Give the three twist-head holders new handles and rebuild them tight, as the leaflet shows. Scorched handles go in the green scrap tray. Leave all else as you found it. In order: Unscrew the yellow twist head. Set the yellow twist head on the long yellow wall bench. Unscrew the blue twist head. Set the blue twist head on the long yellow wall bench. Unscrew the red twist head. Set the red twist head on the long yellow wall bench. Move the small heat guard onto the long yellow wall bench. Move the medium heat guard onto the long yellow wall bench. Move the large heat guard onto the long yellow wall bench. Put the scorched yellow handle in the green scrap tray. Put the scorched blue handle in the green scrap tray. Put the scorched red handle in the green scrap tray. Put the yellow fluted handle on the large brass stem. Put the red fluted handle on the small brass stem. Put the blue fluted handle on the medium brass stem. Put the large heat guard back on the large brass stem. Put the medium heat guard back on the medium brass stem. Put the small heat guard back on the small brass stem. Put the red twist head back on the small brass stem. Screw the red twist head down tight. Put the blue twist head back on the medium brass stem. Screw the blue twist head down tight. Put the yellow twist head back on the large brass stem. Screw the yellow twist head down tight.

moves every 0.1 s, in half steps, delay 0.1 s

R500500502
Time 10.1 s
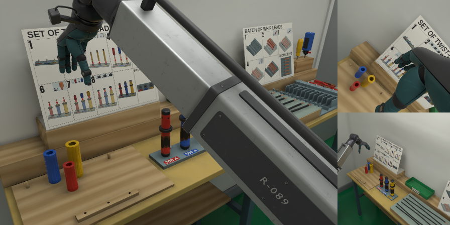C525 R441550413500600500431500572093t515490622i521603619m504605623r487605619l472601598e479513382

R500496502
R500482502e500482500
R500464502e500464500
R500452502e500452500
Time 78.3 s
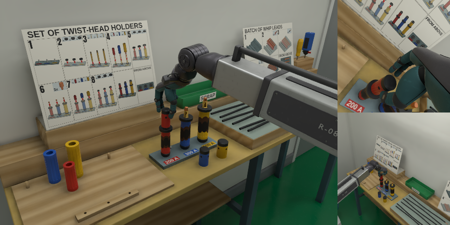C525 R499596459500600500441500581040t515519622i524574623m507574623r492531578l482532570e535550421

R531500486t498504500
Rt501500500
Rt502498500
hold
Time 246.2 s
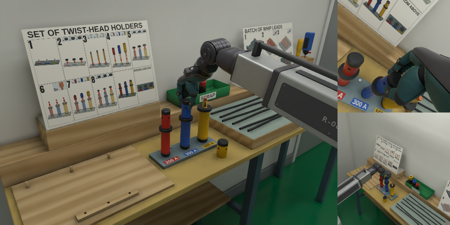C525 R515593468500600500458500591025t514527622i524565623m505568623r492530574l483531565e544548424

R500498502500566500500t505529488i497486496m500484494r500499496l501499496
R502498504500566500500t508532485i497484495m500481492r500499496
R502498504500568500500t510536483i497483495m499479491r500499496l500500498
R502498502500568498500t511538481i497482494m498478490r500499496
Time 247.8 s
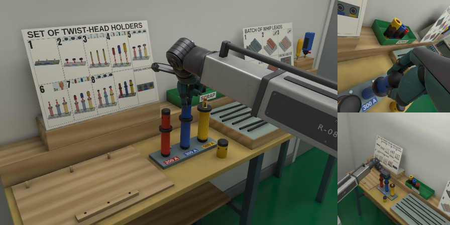C525 R514593468500600501539499592023t509528621i525563623m507569623r492529564l483531556e525548423

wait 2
R500500502
hold
Rt516530486i496485495m498482492r500500499
R500498502t506511497i498495499m499494498r500500499
Rt500499500i500501500m501500500r499500500
Rm501501500r499500500
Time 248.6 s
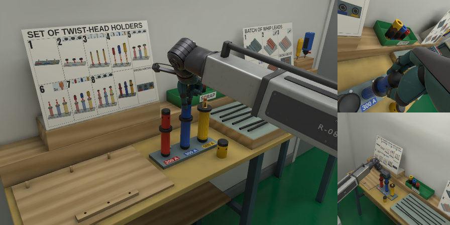C525 R514593468500600501533499594025t510527622i526564622m506569623r492529564l483531556e526548423

Rt501500500i500501500r500500499
Rt501500500i500501500m500501500r501500500
R500494502t501498500i500503500m500503500
R500470502t502494499i499508500m500507499r500500503l500499504
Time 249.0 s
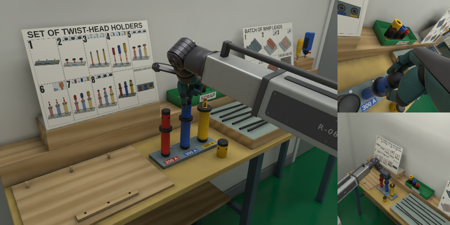C525 R514593468500600501534499594029t510525622i527566623m507571623r493529564l483531557e526548423

R502444500500498500500t504490499i498512500m500509499r499500503l500500505
R512442499500484500500t503491500i498513500m500509500r499501508l500500506
R526456495500464500500i498509500m499507500r499501506l500500506
R543482491498440500500t501497501m499503500l500501508
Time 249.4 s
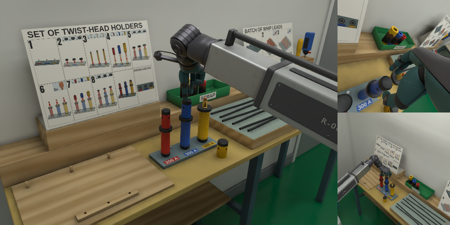C525 R516583467500600501526499597050t514515621i525580623m507581623r492529570l482531562e528540422

R557502487498422498500i499500500m499500500r500501503
R565520486500412500500t501500500m500498500r500501503l500502505
R565530486500410500500r500501503l500501502
R565538486498410500500r499501503l500501502
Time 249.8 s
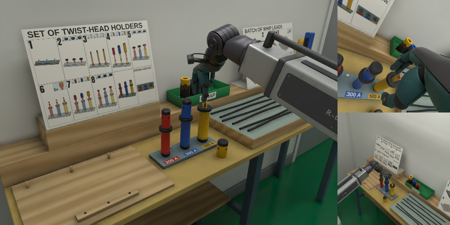C525 R528584464500600501470500595053t515514622i524581623m506582623r492531576l482532569e550540420

R563546486498410500500
R563562486498410502500
R561580486498412502500
R551600490498428500500
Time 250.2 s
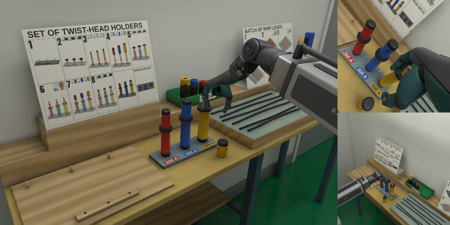C525 R542597461500600501414500550052t515514622i524581623m506582623r491531578l482532570e577552427

R537610493498446500500
R522594495498470500500
R510564499498488500500
R502534500
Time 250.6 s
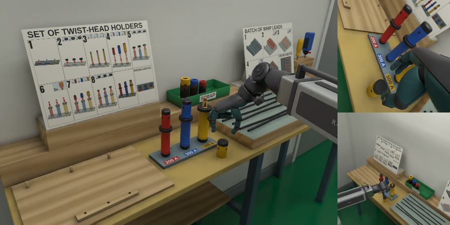C525 R548615460500600501404499527052t515514622i524581623m506582623r491531578l482532570e583565432

hold
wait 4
R498500502
hold
hold
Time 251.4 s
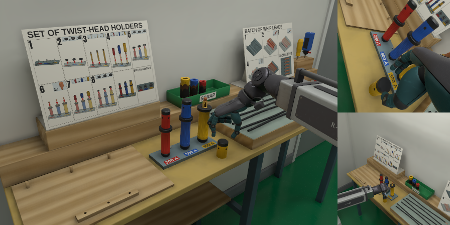C525 R548617460500600500404500526052t515514622i524581623m506582623r491531578l482532570e583568432

hold
R498524500500496500500t500502500i500495500m500497500
R498546500t500504500i500493500m500495500
R498556500m500495500
R500550500500498498500i500495500m500495500
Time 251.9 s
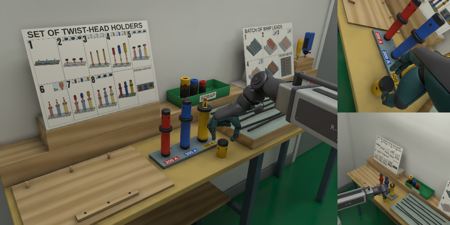C525 R547622460500600500403500525047t515516622i524577623m506579623r491531578l482532570e583572433

R500530502m500495500
R500510502500500500500t500502500i500497500m500495500
Rt500502500i500497500m500495500
Rt500504500i500497500m500495500
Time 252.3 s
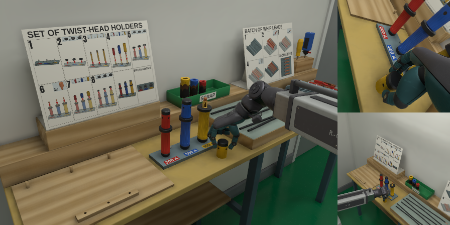C525 R548629460500600500403500524039t515518622i524572623m506573623r491531578l482532570e583577433

Rt500504500i500497500m500495500
Rt500505500i500497500m500499500
Rt499500500i500497500
Rt500499500i500497500m500501500
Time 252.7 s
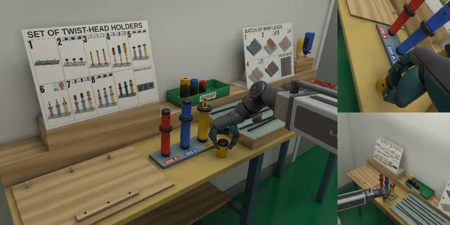C525 R548629460500600500403500524033t515521622i524568623m506569623r491531578l482532570e583577433

Rt500506499i500499500m500496499r500500499
Rt501514497i499497499m500493498r500499496l501499498
Rl502499496
Rt501514497i499495499m500493498r500499496
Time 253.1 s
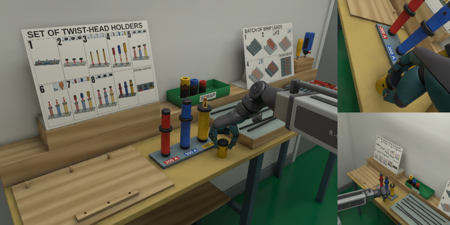C525 R548629460500600500403500524031t515522622i524568623m506569623r491531577l482532569e583577433

Ri500494499m500492497r500499496l502500496
Rt501514496m500491497r500499496l501500496
R498498500r500499496l501499496
R498488500r500499496l501499496
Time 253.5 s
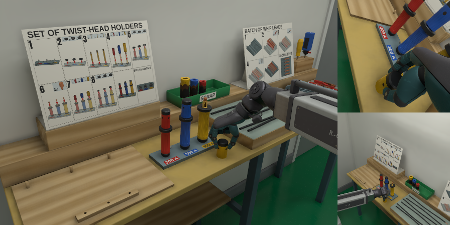C525 R548629460500600500403500524030t516523622i524567623m507569623r491530572l483531563e583577433

R500472502t501515496i499494499m499491497r500499496l501500496
R498440502r500499496
R498408502r500499496l500500498
R497380504t501517495i499493498m500490496r500500496l500500498
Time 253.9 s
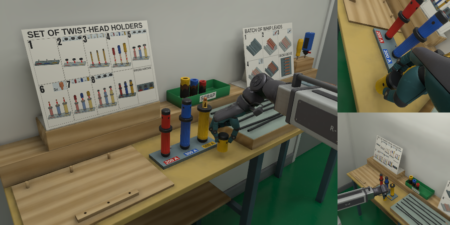C525 R547620460500600500403500524030t516523622i524567623m506569623r491528568l484531558e583572433

R493368509498498500500t501519494i499492498m500489496r500500496
R488362516498496500500
R485364524500494500500r500500497
R476380535500492500500
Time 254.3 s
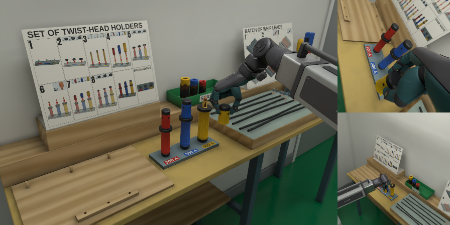C525 R546592462500600500403500522029t516523622i524567622m506568623r492528565l483531556e582550435

R466406547498490500500
R455450562498486500500
R450488571500484500500
R456510564500486500500
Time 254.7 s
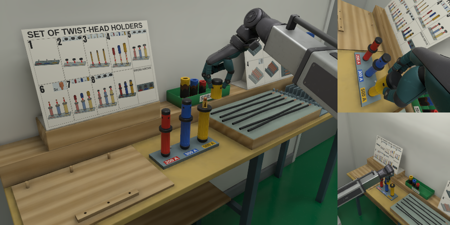C525 R538576472501600500401501514029t516523622i524567622m506568623r492528565l483531556e575533447

R466512547500488500500
R479506527
hold
hold
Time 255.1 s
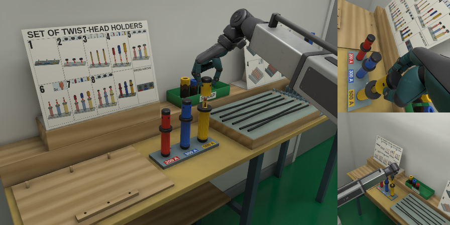C525 R532577480501600500400501507029t516523622i524567622m506568623r492528565l483531556e568534460

hold
R502508498502500504500
R502516498503500506500
R502528498503500506500
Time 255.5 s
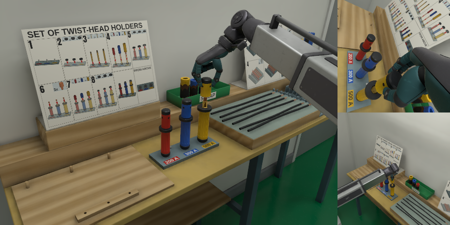C525 R532579480499600501400499507029t516523622i524567622m506568623r492528565l483531556e569535459

R500534500
R500538500500500500500
R498536502
R498522502
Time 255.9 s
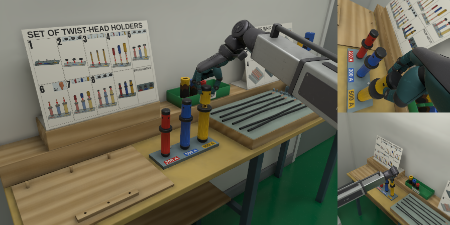C525 R533586480498600501400498507029t516523622i524567622m506568623r492528565l483531556e570541458

hold
hold
R498502500500526500500
R498502500500556500500
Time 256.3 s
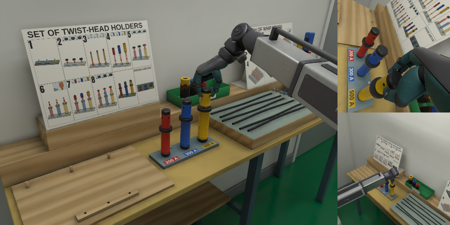C525 R532587480498600502401498514029t515523621i524566622m506568623r492528565l483531556e570543457

R500504500500574500500
R500502500500582500500
R498502500502586500500
R498502502502582500500
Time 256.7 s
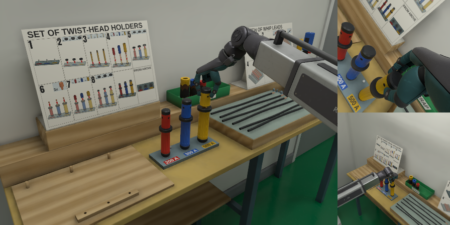C525 R532587480499600502424498565029t514524621i524567622m506569623r492528565l483531556e567544442

R500502500502552500500
R500502500
hold
Rt504518495i498492498m499487496r500501498
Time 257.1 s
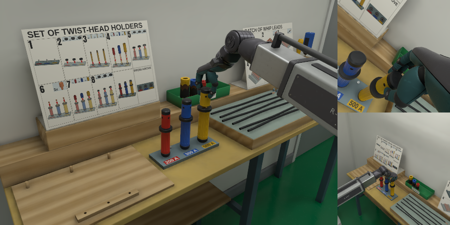C525 R532587480499600503441497581029t514524621i524567622m506569623r492528565l483531556e563544437

Rt503513497i499494499m499490497
R497502504498502498500t501505499i500498500m500497499r500500499
R495502509494502499500t499500500i501500500m501500500r500499500l500500501
R492500515t499500500i500501500m501501500l500500501
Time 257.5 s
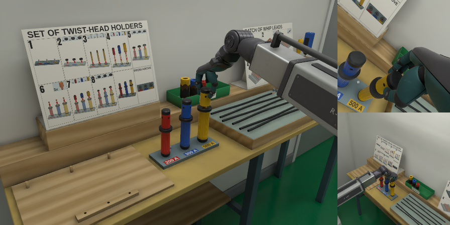C525 R532587481500600502441498581031t515522622i524567623m506569623r492528564l483531556e563544437

R488498516t500501500i500502500m500502500l501500500
R479498507t500503499i500502500m500503500l501500500
R471498494t500504499i500503500m500504500
R478500472t502503499i500507500m500507500r500500503l500499503
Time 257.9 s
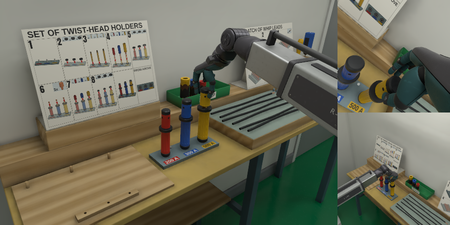C525 R529587481500600500441500581041t513515622i524569623m507572623r492528565l483531556e559543439

R495500458t502503499i500507500r499502507l499500509
R516500464i500506500r499502507l499500507
R528500484r500501505l499502509
R535500508r500501503
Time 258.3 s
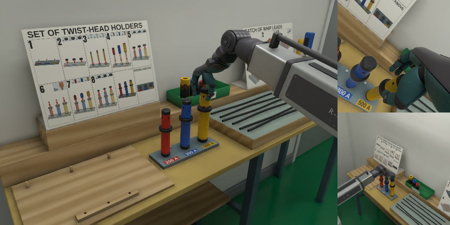C525 R530587474500600501441499581045t515518621i524577623m507579623r491529573l482531564e562543433

R537500522t500499501r500501503l500501506
R540502527r500501503
R538502528m498490499r500501503l500501502
R530500531i498495501m498490499l500501502
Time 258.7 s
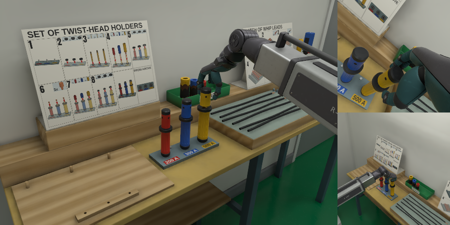C525 R536587478499600501441499581052t515517622i526585622m507583623r492531577l482531569e566543435

R514500532i497490501
R486502532i497491500m500501500
R459502525i499497500
R455500508i500501500
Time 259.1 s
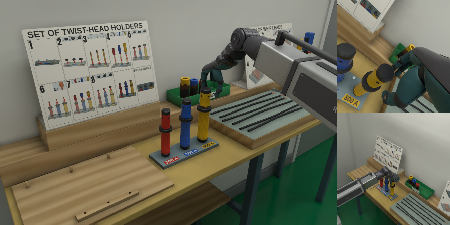C525 R535587485500600500441500581044t515517622i523575623m506577623r492531578l482532570e565543443

R464500488
R467500480i501502500
R467500476t506506499
R477500465t507508499
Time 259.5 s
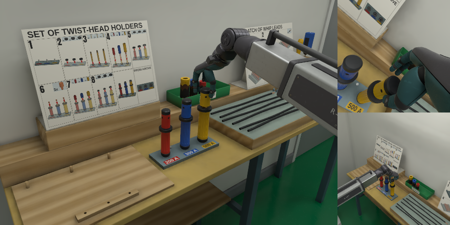C525 R530587482500600500441500581052t511511623i524578623m506578623r492531578l482532570e561543441

R494500454t505508499
R516500464t501502500
R528500484t499499500
R535502508
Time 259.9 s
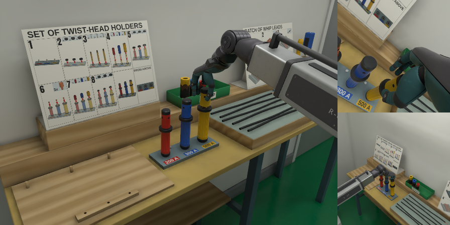C525 R530587474500600501441499581044t516519622i524578623m506578623r492531578l482532570e560543433

R537502522m500498500
R540502527m499493499
R538502528m498490499
R530502531i498494500m499490499
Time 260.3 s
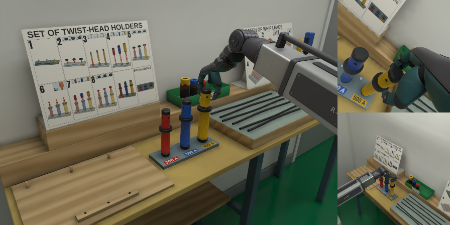C525 R537587479500600501441499581050t515517622i526586623m506580623r492531578l482532570e567543437

R514500532i498490500
R486500532i498491499m500501500
R461502525i499497499
R454502506i500501500m500503500
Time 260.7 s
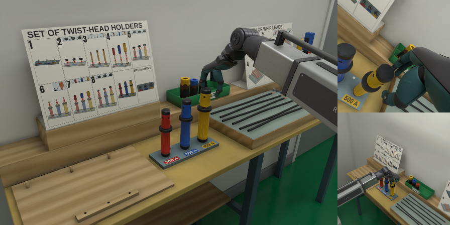C525 R536587485500600500441500581044t515517622i523575623m506576623r492531578l482532570e567543442

R464500488
R465500480i501502501
R465500478t507505500
R475500465
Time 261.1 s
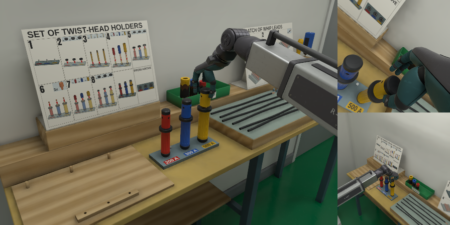C525 R530587482500600500441500581052t511511623i524578623m506578623r492531578l482532570e561543441

R494500454t505508499
R518500464t501502499
R530500484t499500500
R535502508t498498500
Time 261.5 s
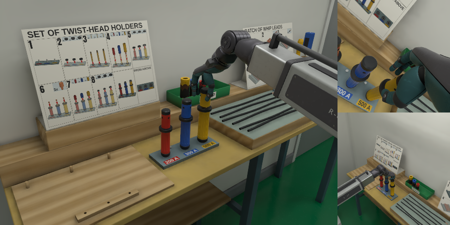C525 R530587474500600501441499581044t517519622i524578623m506578623r492531578l482532570e560543433

R535502522
R540502529m498493499
R538502528m498490499
R530500531i498494500m499490499
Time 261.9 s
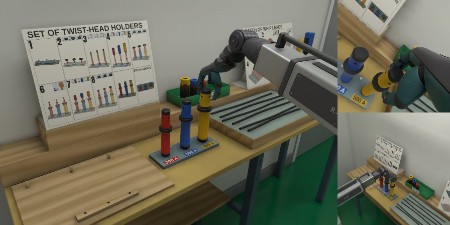C525 R537587479500600501441499581051t515517622i526586623m506579623r492531578l482532570e567543437

R518500530i497490500m500496500
R509500521i498491499m500501500
Ri500498499
Ri500501500m500502500
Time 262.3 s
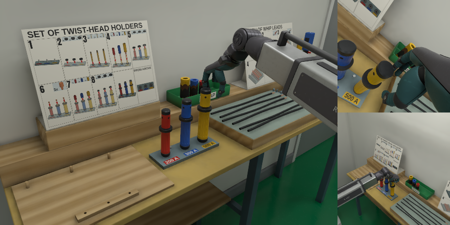C525 R540587483500600500441500581044t515517622i523576623m506576623r492531578l482532570e569543441

hold
R494502503
R475502513i500501500
R458502519
R457500507
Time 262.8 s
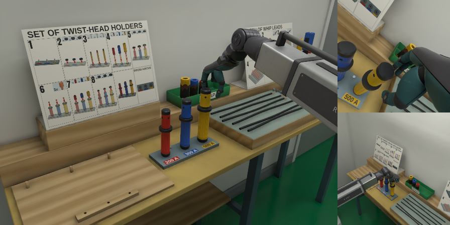C525 R538588484500600500441499581045t515517622i523578623m506577622r492531578l482532570e567543442

R464500488
R465500478
R465500476t508505500
R475500465t509508499
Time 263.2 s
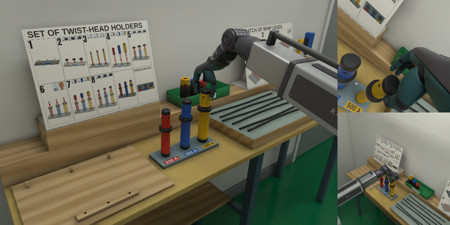C525 R529588482500600500441500581052t511511623i523578623m506577623r492531578l482532570e559543440

R494500454t506508498
R518500464t500502499
R530500484t498499500
R535502508
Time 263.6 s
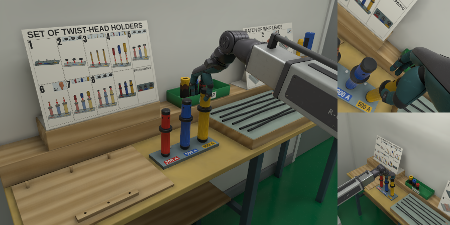C525 R529588475500600501441499581044t518519621i523578623m506577622r492531578l482532570e560543433

R535502522m500498500
R540502529
R538502528i500499500m499491499
R530502531m499491499
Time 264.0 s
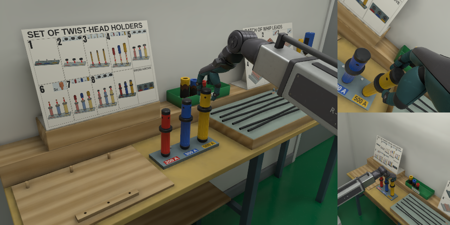C525 R535588478499600501441499581051t516518622i525583623m507584623r492531578l482532570e566544436

R514500532i499491501m500497500
R486500532i499492500m500501500
R459500525i500498500
R454500506i500501500
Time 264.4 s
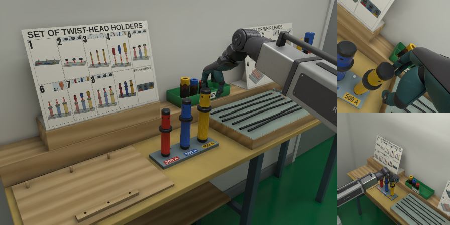C525 R536588485500600500441500581044t515517622i523576623m506577623r492531578l482532570e565543443

R464500488
R465500480
R463502476t508505500
R473502465t509508499
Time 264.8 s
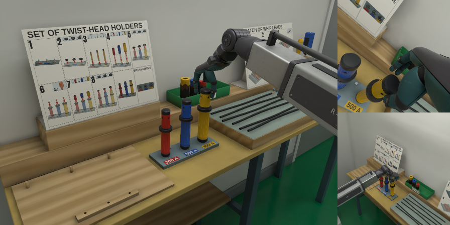C525 R531588483500600500441500581051t509511622i524578623m506578623r492531578l482532570e561543441

R494502454t507508499
R518500464t501502500
R530500484t498499500
R535500508
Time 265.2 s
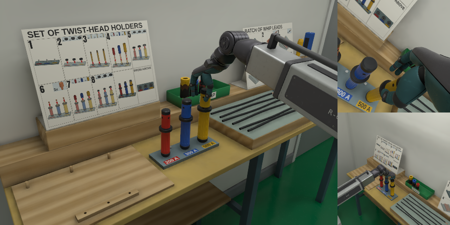C525 R529588475500600501441499581044t518519622i524578623m506578623r492531578l482532570e560544433

R535502522
R540502529t499499500
R538502528m498490499
R530500531m499490499
